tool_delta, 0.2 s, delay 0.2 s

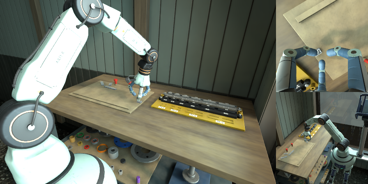R 0 377 795, -21 97 11, -3 -12 99, 29, tips 0 -22 133, 19 11 132, -20 11 132. Base. Camera 414, 0 40 92, 100 0 0

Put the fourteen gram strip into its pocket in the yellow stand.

R495496524500501501500t500500500i500500500m501500500
